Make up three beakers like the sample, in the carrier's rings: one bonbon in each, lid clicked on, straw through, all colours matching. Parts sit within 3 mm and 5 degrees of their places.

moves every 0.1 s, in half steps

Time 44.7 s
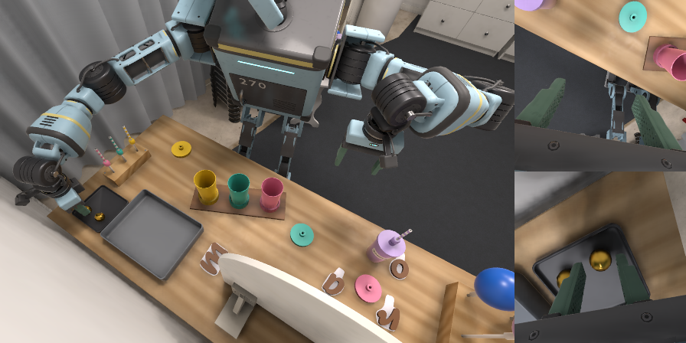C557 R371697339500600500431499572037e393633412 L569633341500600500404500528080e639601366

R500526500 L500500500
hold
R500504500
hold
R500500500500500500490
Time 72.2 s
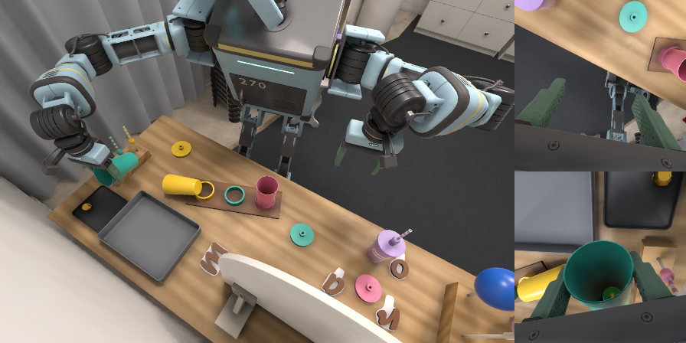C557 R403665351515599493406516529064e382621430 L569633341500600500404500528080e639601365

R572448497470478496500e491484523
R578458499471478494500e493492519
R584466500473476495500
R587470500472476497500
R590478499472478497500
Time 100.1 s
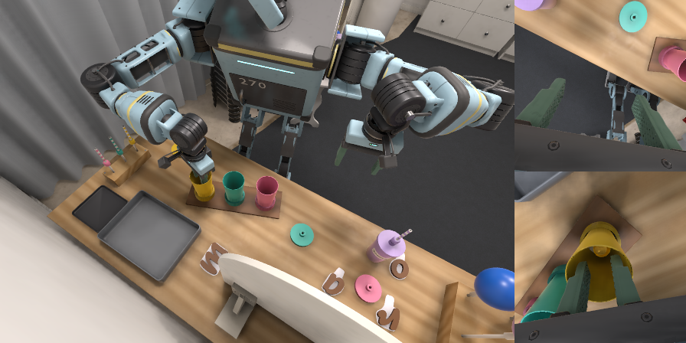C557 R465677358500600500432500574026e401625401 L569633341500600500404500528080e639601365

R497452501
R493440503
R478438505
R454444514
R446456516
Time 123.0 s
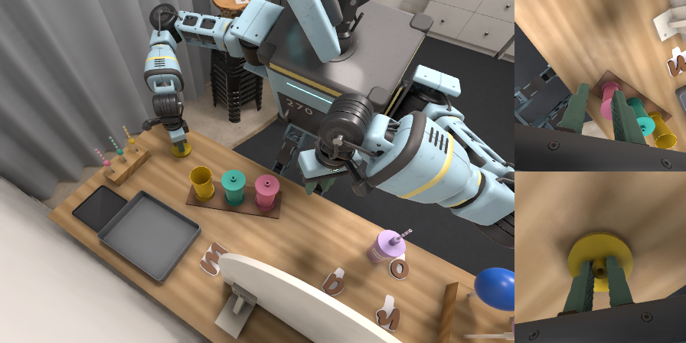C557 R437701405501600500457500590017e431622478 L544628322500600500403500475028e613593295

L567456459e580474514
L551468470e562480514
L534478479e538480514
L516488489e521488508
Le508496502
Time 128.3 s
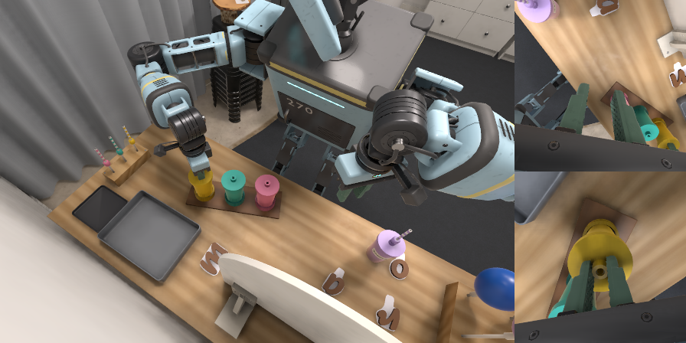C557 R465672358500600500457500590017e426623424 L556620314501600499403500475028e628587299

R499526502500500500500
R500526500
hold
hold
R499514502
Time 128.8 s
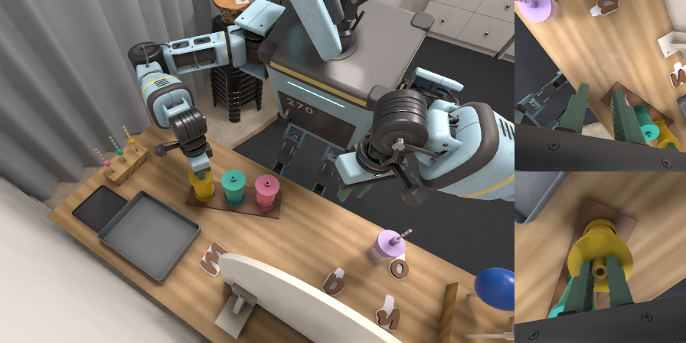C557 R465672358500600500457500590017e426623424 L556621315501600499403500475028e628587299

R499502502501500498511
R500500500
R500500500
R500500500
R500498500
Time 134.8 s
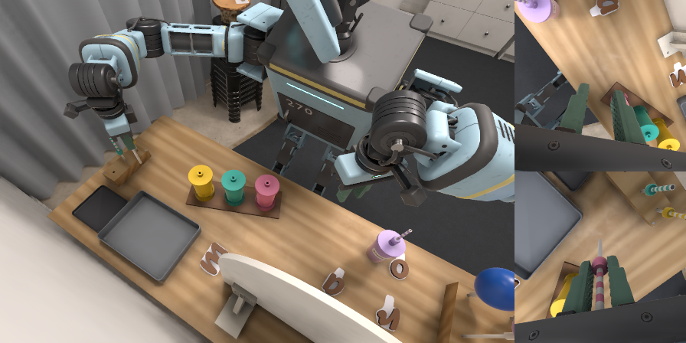C557 R421647367499600500456499590018e424612440 L556621314501600500403501475028e627587299

R600466482
R602472483e505468473
R605478482e507462469
R605480482
R605486482
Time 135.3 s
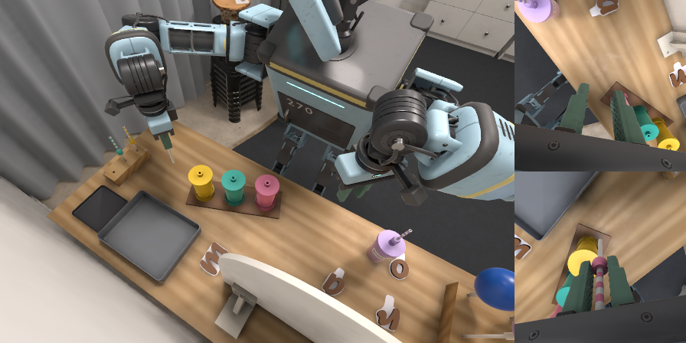C557 R449639362499600500456499590018e425606431 L556620314501600499403501475028e628587299

R605490482
R607492483498500499500
R607494483
R605498482e527480432
R605502482e534478429
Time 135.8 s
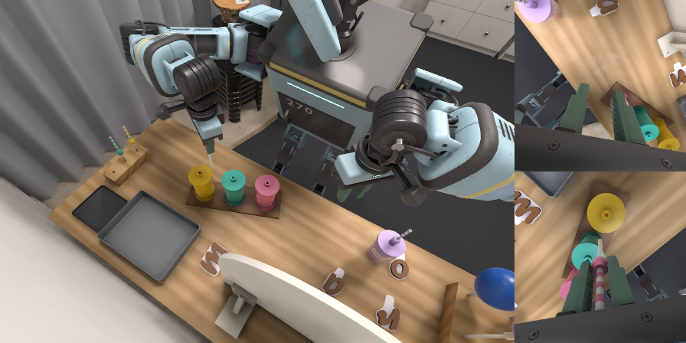C557 R476637357499600500456500590018e431601414 L556621314501600499403501475028e628587299

R605502482e542480425
R607502483e546482425
R605508482e551486425
R599510484e554490432
R589514485e552494438
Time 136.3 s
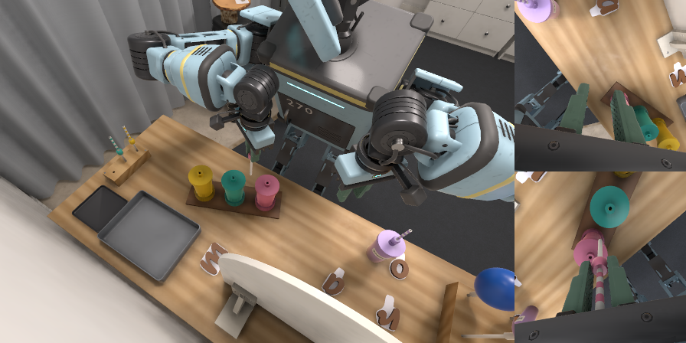C557 R507639352499600500456499590018e444597393 L556621314501600499403501475028e628587299

R565518490e539500456
R539520494
R515514498
hold
R500500500
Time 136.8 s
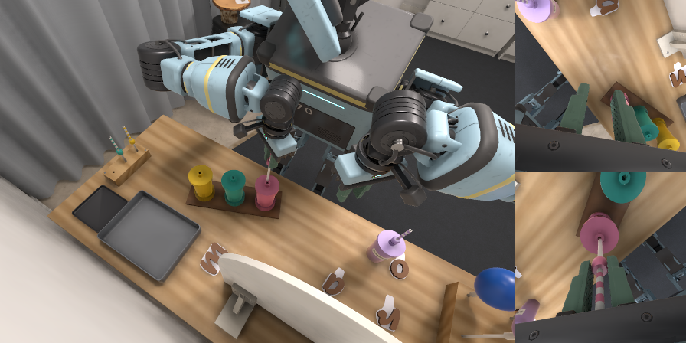C557 R517643350499600500457499590018e450597386 L556621314501600499403501475028e628587299

hold
R500502500
R501510498499500497500
R501520498
R500522500
R500516500
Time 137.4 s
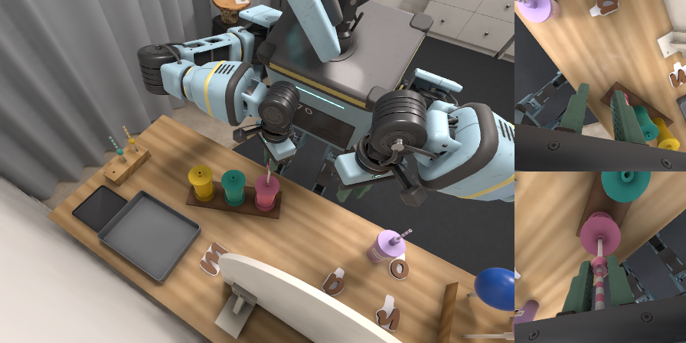C557 R517646350501600500457500590018e450600386 L556621314501600500403501475028e628587299

R500508500
hold
hold
R500516500
R500534500
R500550500
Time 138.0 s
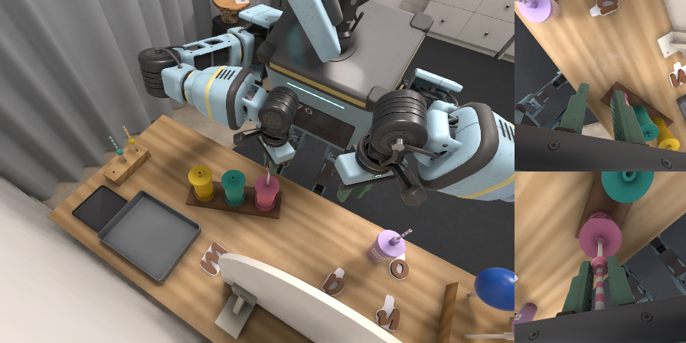C557 R517651350501600500457500590018e449602386 L556621314501600499403501475028e628587299

R500556500
R502558501
R502554501
R502542501
R500528500e501512498
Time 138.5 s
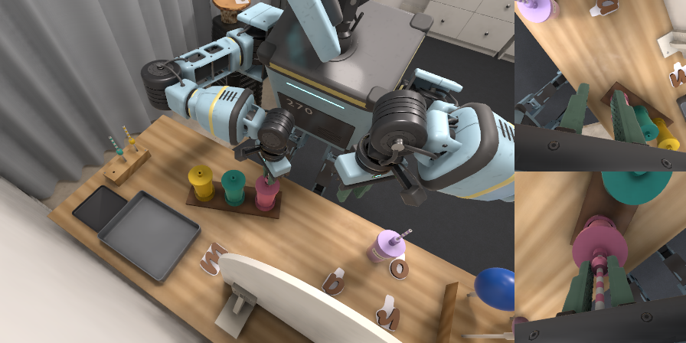C557 R517665350501600500457500590018e449611385 L556621314501600500403501475028e628587299

R500514500
hold
R500500500
hold
R500500500500500500512
hold
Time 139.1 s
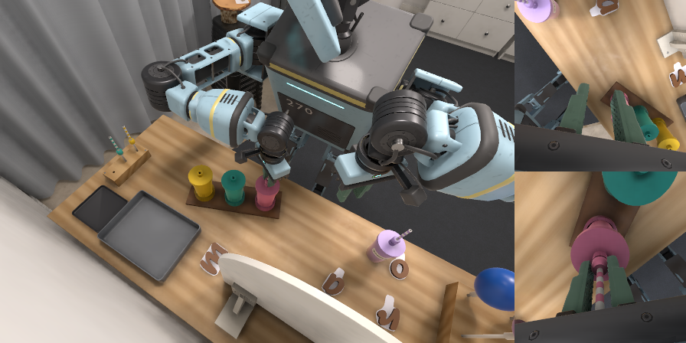C557 R517667350500600500457500590021e449611385 L556621314501600499403501475028e628587299

hold
hold
R500496500
R500480500
R500458500
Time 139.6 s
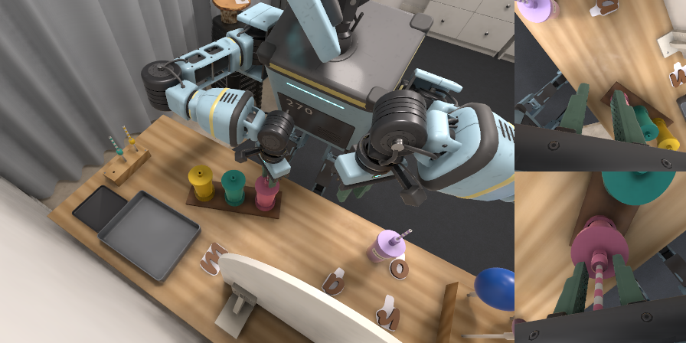C557 R517665350501600500457500590030e449610385 L556621314501600500403501475028e628587299

R498434499
R498418499
R497418501e505448508
R492434502
R467450508
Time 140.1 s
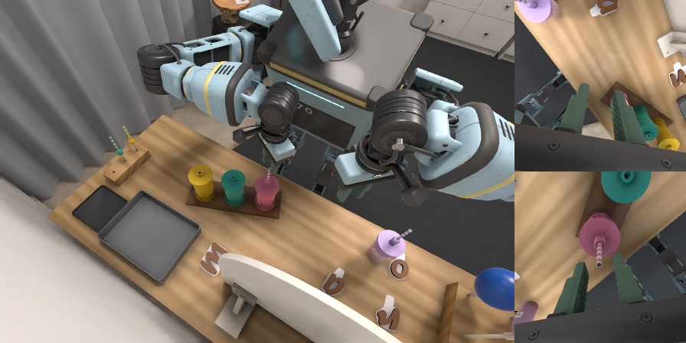C557 R516645350501600500456501590030e449599387 L556620314501600499403500475028e628587299

R441466515500500500497
R418480522
R403492527
R397500530502500501500
R398504529
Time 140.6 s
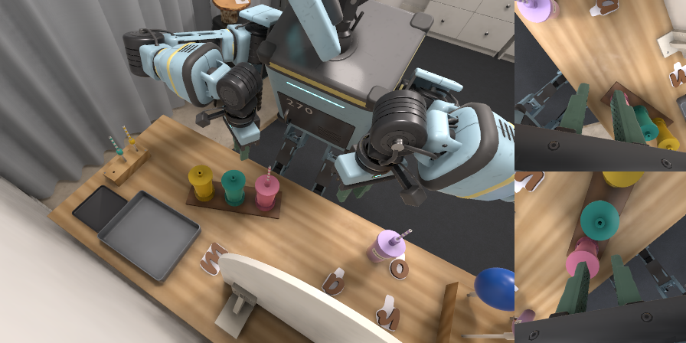C557 R494640357501600500456501590027e435601405 L556621314501600500403500475028e628587299

R399508527e458514584
R399510527
R398512529
R398514529
R399516527
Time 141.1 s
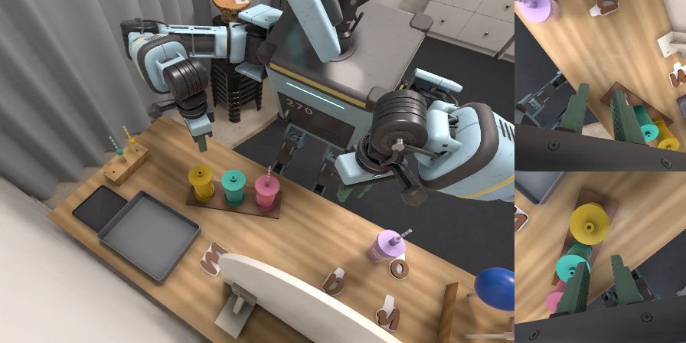C557 R466643365501600500456501590027e426607428 L556620314501600499403500475028e628587299

R399516527
R399516527
R398518529e495510565
R399518527e499506556
R399518527
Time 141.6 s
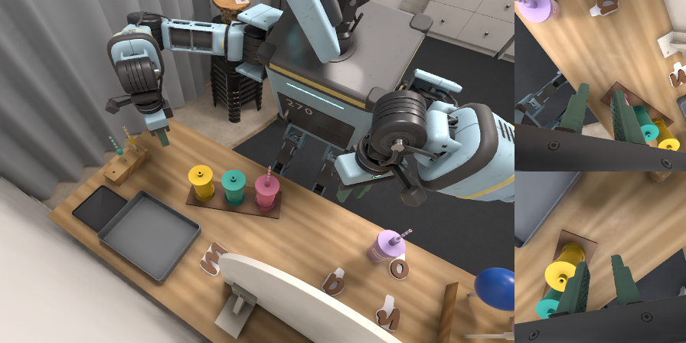C557 R438648372501600500456501590027e424611446 L556621314501600500403501475028e628587299

R399518527
R401520528502500501500
R401520528
R401522528
R404520526
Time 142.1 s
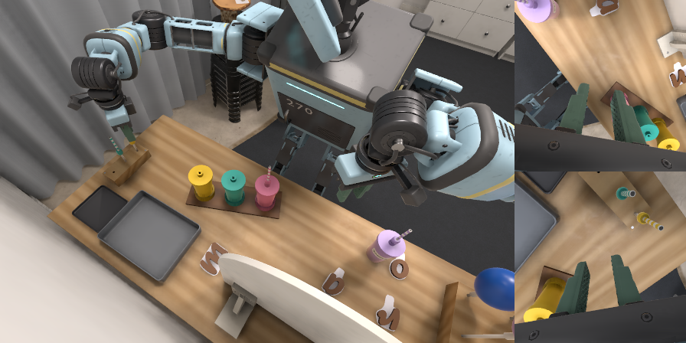C557 R410654381501600500456500590027e424614454 L556621314501600500403500475028e628587299

R411518523
R433514517
R458508512
R481502505
hold
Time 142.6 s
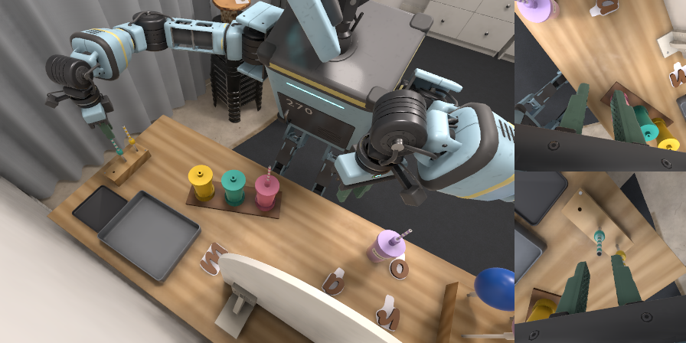C557 R395657385501600500456501590027e424615455 L556621314501600499403501475028e628587299

R501500498
hold
hold
hold
R495516497e499496497
R489536495
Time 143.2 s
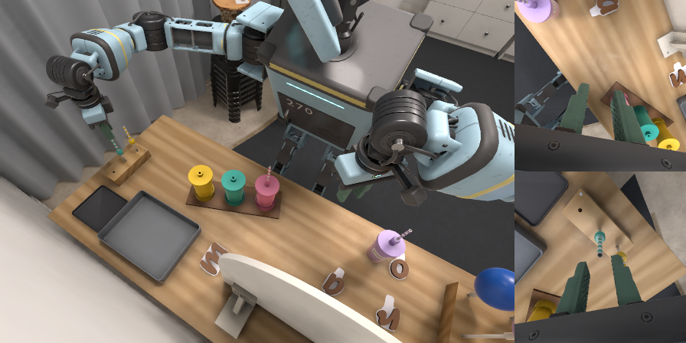C557 R395657385500600500456500590027e424615454 L556621314501600499403501475028e628587299

R490558496
R498572499
R500574500
R500568500
R502552501
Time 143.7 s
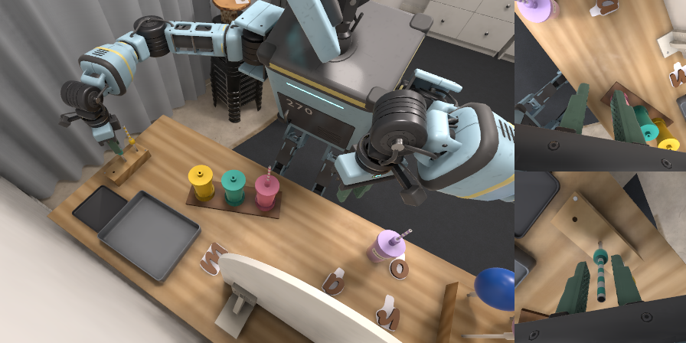C557 R393676384500600500457500590027e424620454 L556621314501600499403501475028e628587299

R500532500
R500514500
hold
R500500500
R500500500500500500489
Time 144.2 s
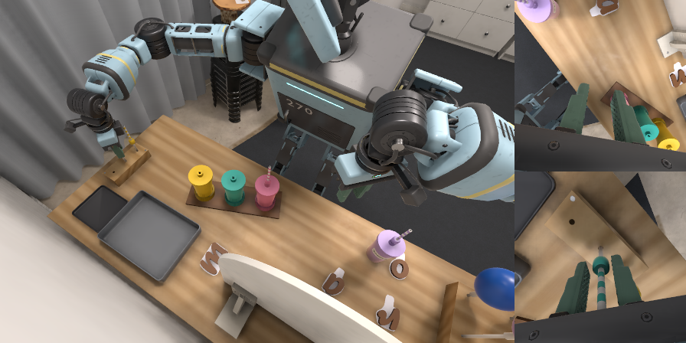C557 R393681384500600500457500590027e424621454 L556621314501600499403501475028e628587299

hold
hold
R500500500500500500497
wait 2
R500482500
R500462500
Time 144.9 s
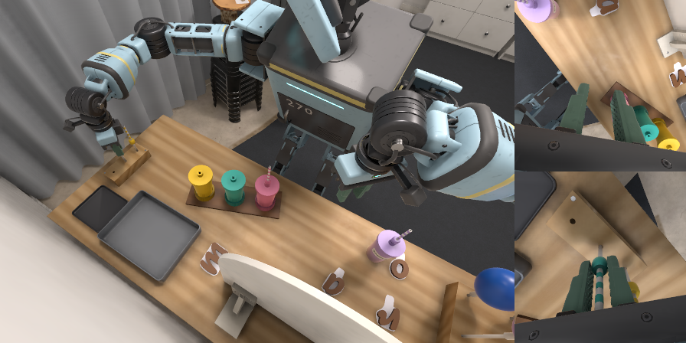C557 R393679384500600500457500590018e424621454 L556621314501600500403501475028e628587299

R500448500
R503444499
R519438495
R538434488
R558436482e499476494
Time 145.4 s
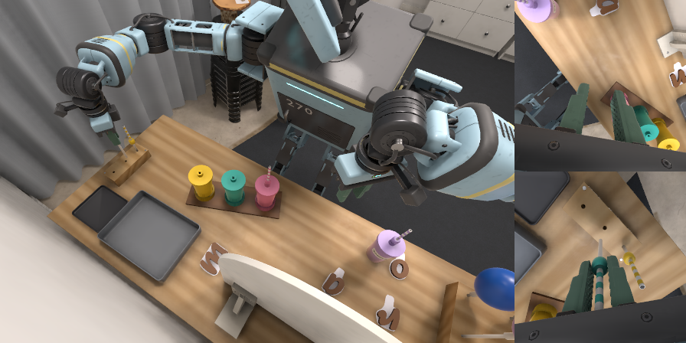C557 R397663383500600500456500590018e424617455 L556621314501600499403501475028e628587299

R573436477
R580438477
R581442475500500500500
R584452474
R588456472
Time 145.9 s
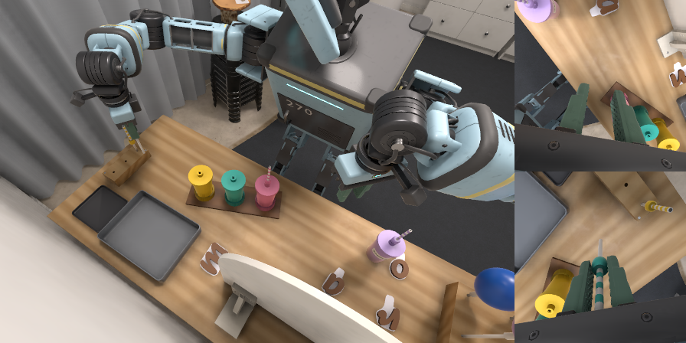C557 R421646375500600500456500590018e424612450 L556621314501600499403501475028e627587299

R592462472
R595468472
R595474472e503478453
R596480470e504480451
R598486471e507484443
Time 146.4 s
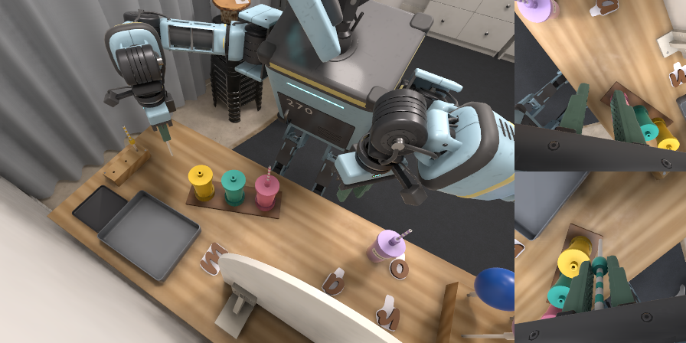C557 R448638367500600500456500590018e424607438 L556620314501600499403501475028e628587299

R598494471e510484438
R598496471
R599498469
R599502469498500499500
R598506471
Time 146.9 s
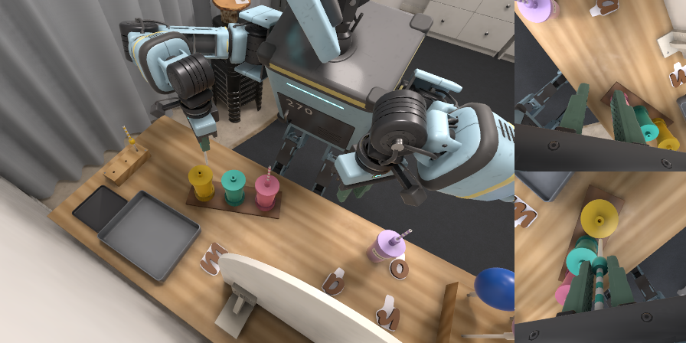C557 R475638359500600500456500590018e428603419 L556621314501600499403501475028e627587299

R589510473e527488432
R581516475e532486437
R558520482e524496454
R534520490e514504473
R514516497e505508489
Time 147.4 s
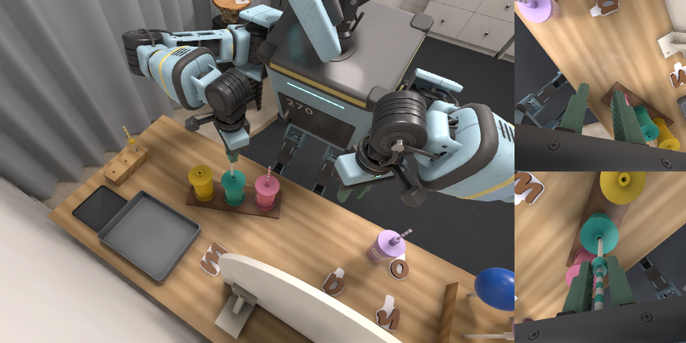C557 R491642354500600500457500590018e435602405 L556620314501600499403500475028e628587299

Re501500498
hold
hold
R499508502
R499518502499500497500
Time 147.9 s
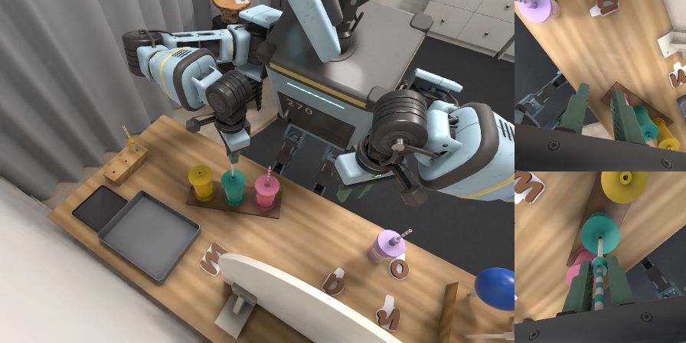C557 R491643354500600500456500590018e435602405 L556620314501600499403500475028e628587299

R498520499
R498516499
hold
hold
hold
R500516500
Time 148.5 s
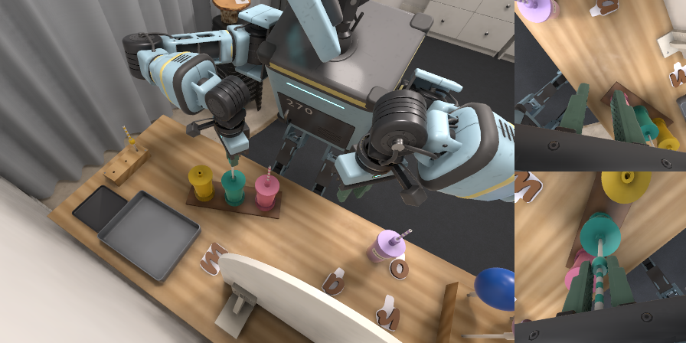C557 R491647354501600500456501590018e434604405 L556621314501600499403501475028e628587299

R500534500
R500550500
R500556500
R502560501
R502556501
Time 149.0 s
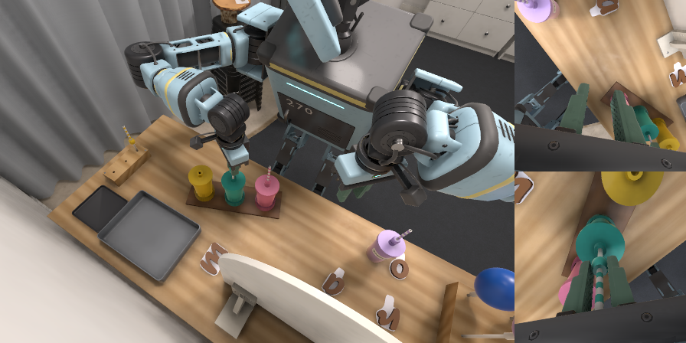C557 R491658354501600500457501590018e433612405 L556621314501600500403501475028e628587299

R500542500
R500526500
R502514501
hold
hold
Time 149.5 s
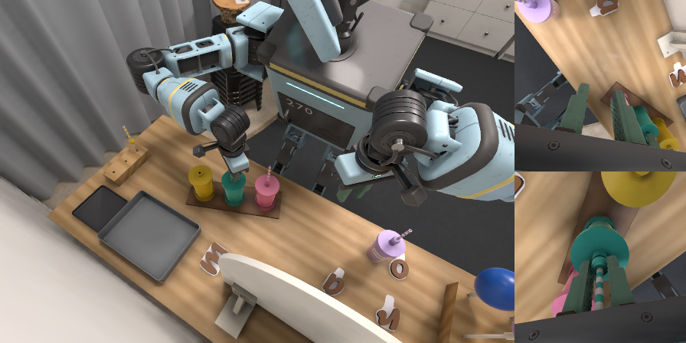C557 R491667354501600500457501590018e433615405 L556621314501600499403501475028e628587299

hold
hold
R500500500500500500512
hold
hold
hold
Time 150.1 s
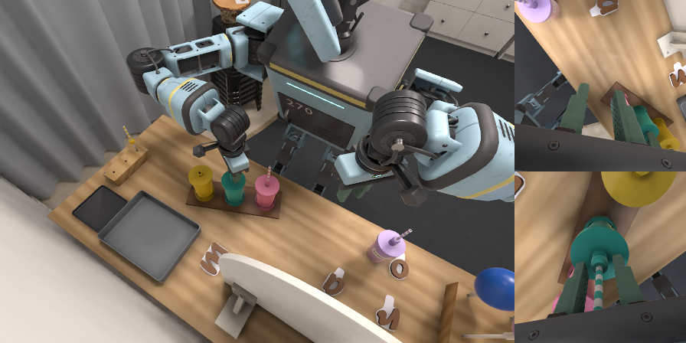C557 R491667354501600500457501590030e433615405 L556621314501600499403501475028e628587299

R500496500
R498480499
R498460499
R500436500e502460501
R500418500
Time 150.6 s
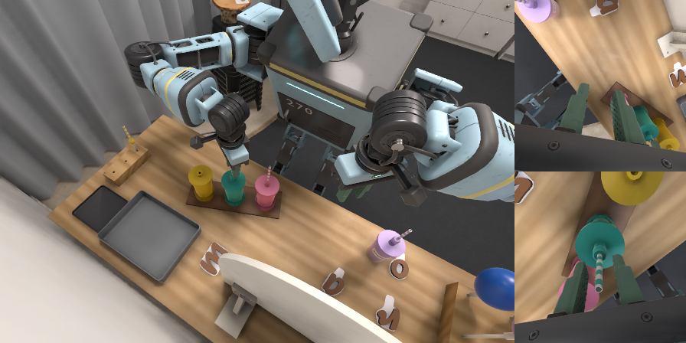C557 R491658354501600500457501590030e433611405 L556621314501600500403501475028e628587299

R500420500
R493432503
R474448512
R450462523500500500497
R428480533
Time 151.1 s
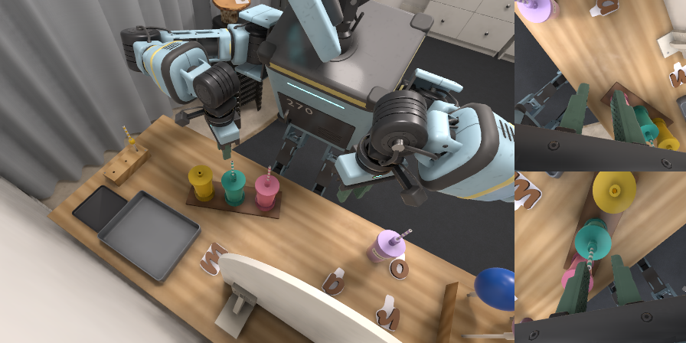C557 R486641357501600499456501590027e432603410 L556621314501600500403500475028e628587299

R412494540e468504583
R407502544
R407508544
R407512544502500501500
R407516544
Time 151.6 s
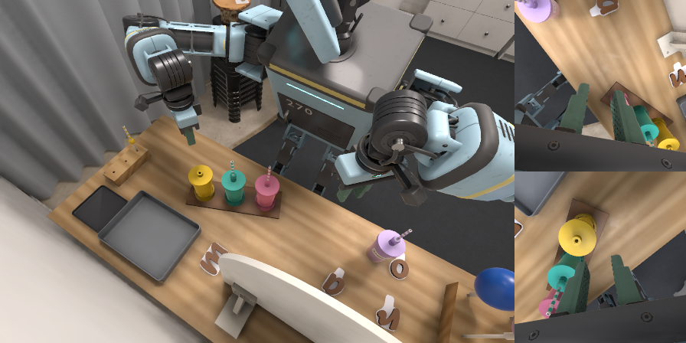C557 R458642370501600500456501590027e425607434 L556620314501600499403500475028e628587299

R408518542
R408520542e498512576
R407520544
R408522542
R410524543
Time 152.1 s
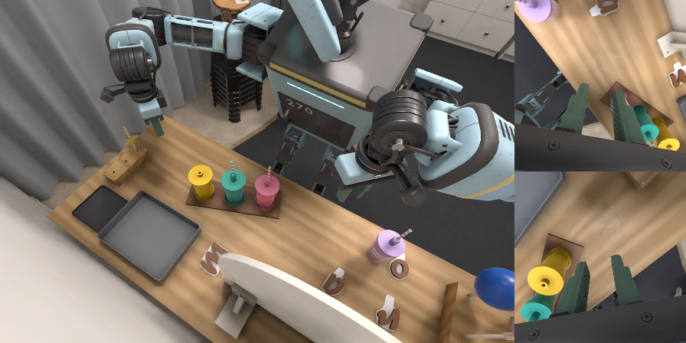C557 R433648382501600500456501590027e424612455 L556621314501600500403500475028e628587299

R410522543501500503500
R410524543
R411524542
R415524539
R422522534
